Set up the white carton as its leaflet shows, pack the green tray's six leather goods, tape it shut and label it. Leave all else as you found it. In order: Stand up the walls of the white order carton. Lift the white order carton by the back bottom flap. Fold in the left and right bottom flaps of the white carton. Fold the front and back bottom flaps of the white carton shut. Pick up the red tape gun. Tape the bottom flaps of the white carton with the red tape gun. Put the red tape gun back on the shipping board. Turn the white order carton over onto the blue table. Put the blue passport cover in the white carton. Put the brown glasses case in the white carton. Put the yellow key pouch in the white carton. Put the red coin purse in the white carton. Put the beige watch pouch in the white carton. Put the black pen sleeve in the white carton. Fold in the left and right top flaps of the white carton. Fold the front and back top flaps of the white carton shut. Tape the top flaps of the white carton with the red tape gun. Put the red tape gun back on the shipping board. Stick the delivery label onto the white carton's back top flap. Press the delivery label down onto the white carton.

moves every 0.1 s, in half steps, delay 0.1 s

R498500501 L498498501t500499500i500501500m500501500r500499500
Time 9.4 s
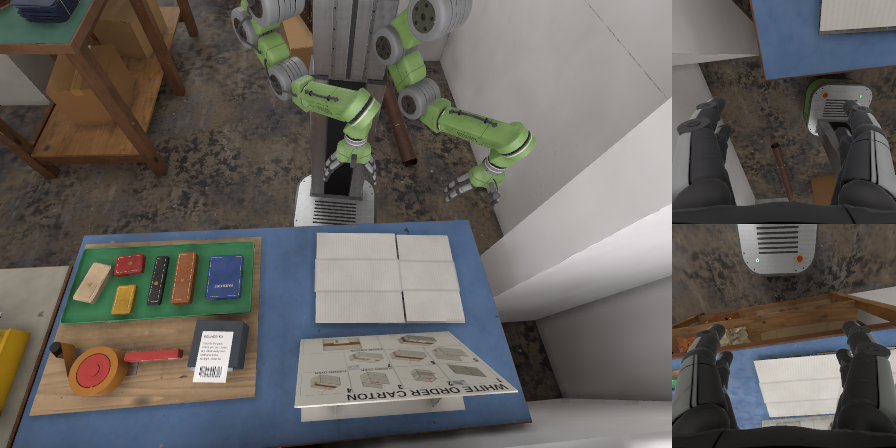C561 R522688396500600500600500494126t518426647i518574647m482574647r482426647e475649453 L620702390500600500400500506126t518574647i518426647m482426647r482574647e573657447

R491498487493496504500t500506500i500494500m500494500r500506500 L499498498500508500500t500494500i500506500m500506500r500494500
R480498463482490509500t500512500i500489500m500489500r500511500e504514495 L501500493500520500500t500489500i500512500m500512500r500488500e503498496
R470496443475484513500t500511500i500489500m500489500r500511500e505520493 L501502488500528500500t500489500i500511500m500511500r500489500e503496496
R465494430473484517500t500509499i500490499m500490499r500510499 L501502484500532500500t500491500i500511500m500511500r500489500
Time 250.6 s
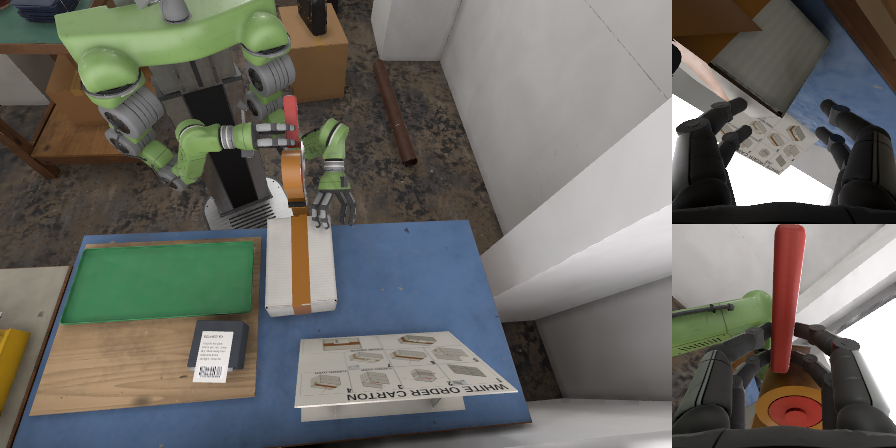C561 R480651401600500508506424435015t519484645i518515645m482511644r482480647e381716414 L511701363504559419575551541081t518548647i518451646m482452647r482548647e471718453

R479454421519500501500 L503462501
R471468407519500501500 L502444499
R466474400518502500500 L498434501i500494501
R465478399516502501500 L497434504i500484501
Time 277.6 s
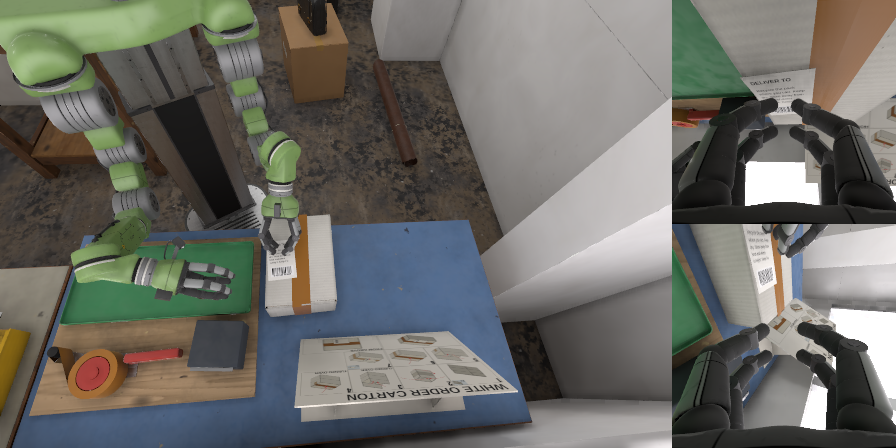C561 R446678306591541495541409498030t518477646i518523646m482523647r482477647e368696370 L474691339499576435600500498014t518515647i518485646m482485646r482515646e452698431

L500520504502498499500
hold
hold
hold
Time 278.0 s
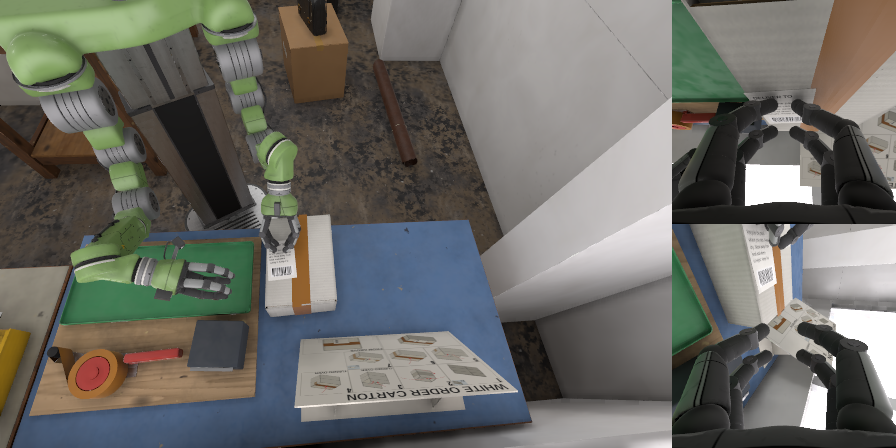C561 R446678306591541495541409498030t518477646i518523646m482523647r482477647e368696370 L474694340500576435600500500014t518515647i518485646m482485646r482515646e451698432

L503492505t501506500i500493501m500494500r500506500
L507476510500498500500t501514500i500486501m500488500r500512500
R499498503 L513458525496496500500t500518499i500481500m500484500r500516500
L519450544493494499500t500517500i500482500m500482500r500518500
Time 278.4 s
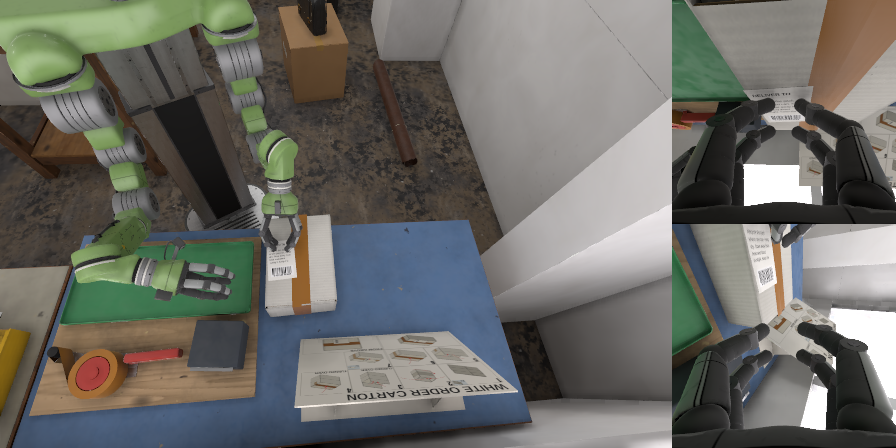C561 R446679306591541495541409498030t518477646i518523646m482523647r482477647e368696370 L475691341501576435600500501033t519525647i518476647m482478647r482522646e452697432

L524454567487494500500t500515500i500483499m500482500r500518500
L529462582484494499500t500515500i500484500m500482500r500518500
L532468587481494499500t500510500r500512500
L531470585483496498500
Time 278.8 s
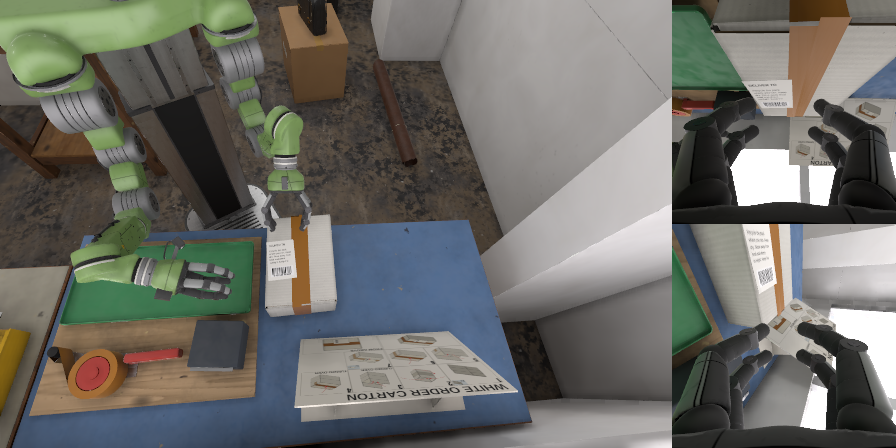C561 R446678306591541495541409498030t518477646i518523646m482523647r482477647e368696370 L481681355504569428600500506074t519545647i518455647m482456647r482544647e450698442

L525476573486496498500
L519482558488496499500
L511490533
hold
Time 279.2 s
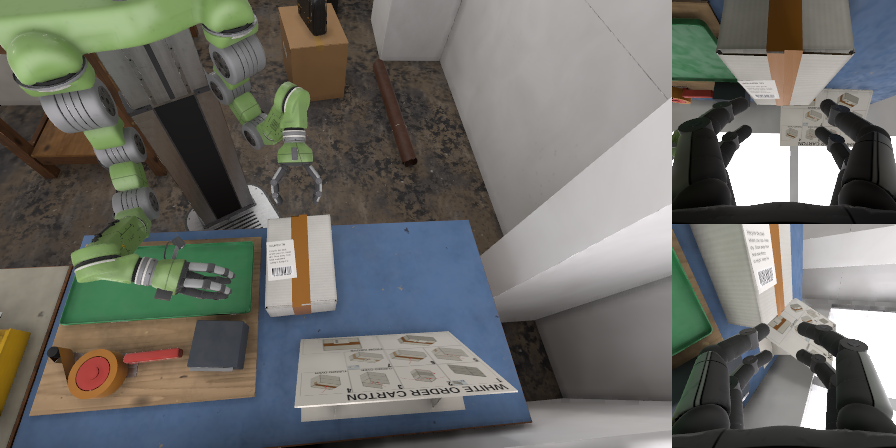C561 R446678306591541495541409498030t518477646i518523646m482523647r482477647e368696370 L486677369507562421600500509080t519548647i518452647m482452647r482548647e446699450

hold
hold
hold
hold
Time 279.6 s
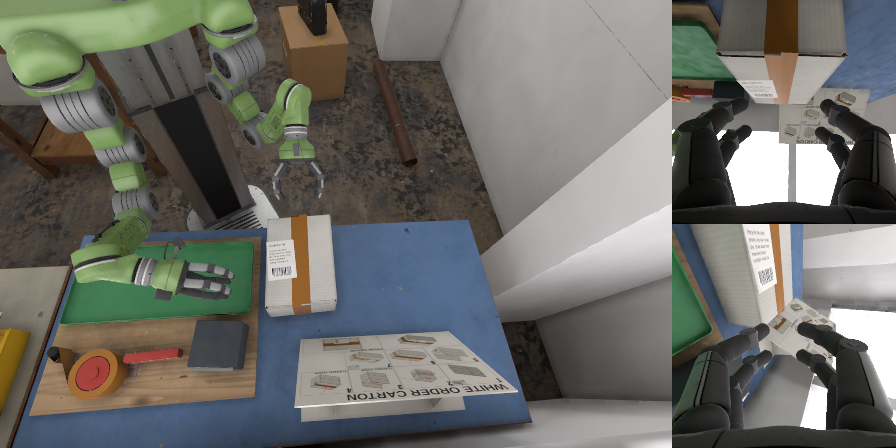C561 R446679306591541495541409498030t518477646i518523646m482523647r482477647e368696370 L486677369507562422600500509080t519548647i518452647m482452647r482548647e446699450

hold
hold
hold
hold
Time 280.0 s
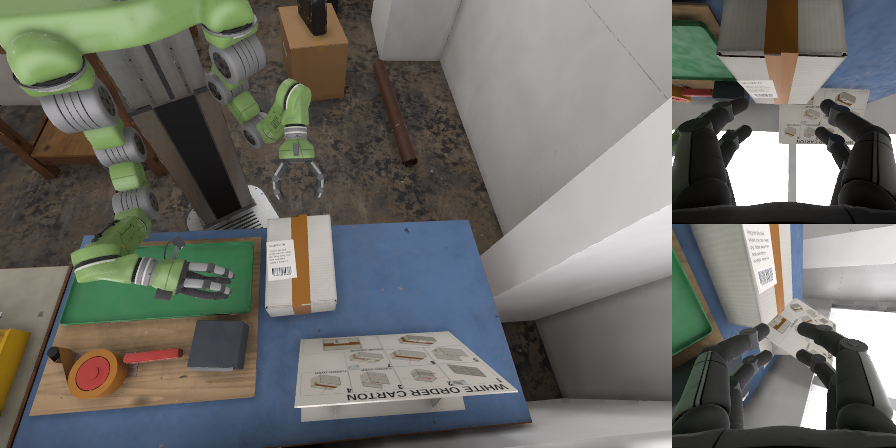C561 R446678306591541495541409498030t518477646i518523646m482523647r482477647e368696370 L486676369507562422600500509080t519548647i518452647m482452647r482548647e446698449

hold
hold
hold
hold
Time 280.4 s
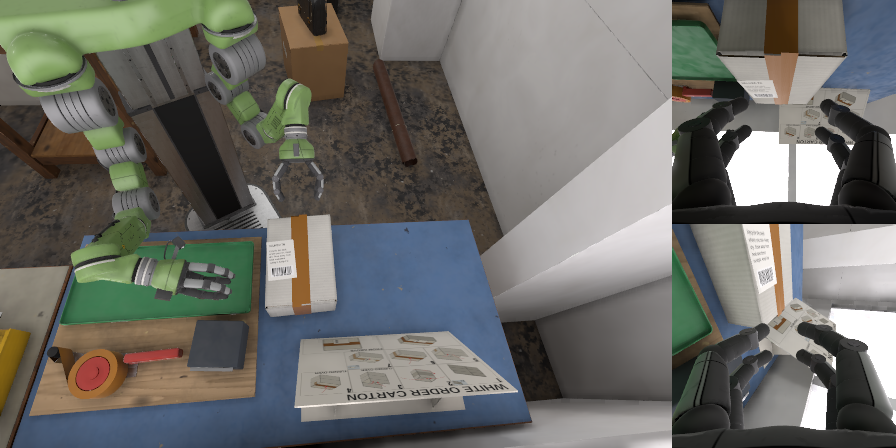C561 R446679306591541495541409498030t518477646i518523646m482523647r482477647e368696370 L486677369507562422600500509080t519548647i518452647m482452647r482548647e446698449

done
